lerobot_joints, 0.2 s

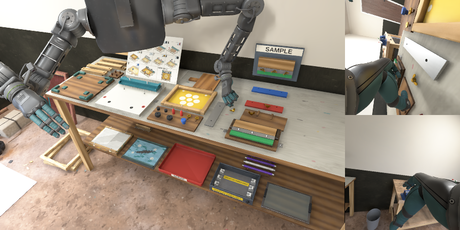R joints 43 36 -16 94 76 -70 0, 630 -201 428, 9 51 -86, 84 43 34, 96, tips 15 -12 123, 21 106 124, 4 106 125, -13 107 122. L joints -49 96 -49 117 -71 -68 100, 166 498 47, 41 53 -74, -80 60 -1, 25, tips 16 -19 107, 16 -74 108, 6 -44 74, -10 -40 66. Torso joints 517. Base. Camera 1230 104 869, -79 3 -62, 11 99 -9
{"right_j1.pos": 43.4, "right_j2.pos": 36.0, "right_j3.pos": -16.1, "right_j4.pos": 94.0, "right_j5.pos": 75.8, "right_j6.pos": -70.3, "right_j7.pos": 0.4, "right_grip.pos": 100, "right_thumb_x.pos": 14.9, "right_thumb_y.pos": -12.0, "right_thumb_z.pos": 123.1, "right_index_x.pos": 21.1, "right_index_y.pos": 105.6, "right_index_z.pos": 124.2, "right_middle_x.pos": 3.9, "right_middle_y.pos": 106.3, "right_middle_z.pos": 125.3, "right_ring_x.pos": -12.6, "right_ring_y.pos": 106.7, "right_ring_z.pos": 121.6, "left_j1.pos": -49.1, "left_j2.pos": 95.8, "left_j3.pos": -48.5, "left_j4.pos": 117.2, "left_j5.pos": -71.4, "left_j6.pos": -67.6, "left_j7.pos": 100.1, "left_grip.pos": 26, "left_thumb_x.pos": 16.2, "left_thumb_y.pos": -18.7, "left_thumb_z.pos": 106.8, "left_index_x.pos": 16.3, "left_index_y.pos": -74.4, "left_index_z.pos": 107.6, "left_middle_x.pos": 6.1, "left_middle_y.pos": -43.5, "left_middle_z.pos": 74.2, "left_ring_x.pos": -9.9, "left_ring_y.pos": -40.2, "left_ring_z.pos": 66.0, "t1.pos": 516.8, "forward.pos": 0.0, "left.pos": 0.0, "turn_left.pos": 0.0}

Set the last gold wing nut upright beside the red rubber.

{"right_j1.pos": 43.7, "right_j2.pos": 36.0, "right_j3.pos": -16.1, "right_j4.pos": 94.1, "right_j5.pos": 75.8, "right_j6.pos": -70.5, "right_j7.pos": 0.6, "right_grip.pos": 100, "right_thumb_x.pos": 14.9, "right_thumb_y.pos": -12.0, "right_thumb_z.pos": 123.1, "right_index_x.pos": 21.1, "right_index_y.pos": 105.6, "right_index_z.pos": 124.3, "right_middle_x.pos": 3.9, "right_middle_y.pos": 106.3, "right_middle_z.pos": 125.3, "right_ring_x.pos": -12.6, "right_ring_y.pos": 106.7, "right_ring_z.pos": 121.6, "left_j1.pos": -49.1, "left_j2.pos": 100.6, "left_j3.pos": -51.7, "left_j4.pos": 114.3, "left_j5.pos": -88.4, "left_j6.pos": -61.5, "left_j7.pos": 106.5, "left_grip.pos": 26, "left_thumb_x.pos": 16.2, "left_thumb_y.pos": -18.8, "left_thumb_z.pos": 106.8, "left_index_x.pos": 16.2, "left_index_y.pos": -74.3, "left_index_z.pos": 107.6, "left_middle_x.pos": 6.2, "left_middle_y.pos": -43.5, "left_middle_z.pos": 74.3, "left_ring_x.pos": -9.9, "left_ring_y.pos": -40.2, "left_ring_z.pos": 66.2, "t1.pos": 514.8, "forward.pos": 0.0, "left.pos": 0.0, "turn_left.pos": 0.0}
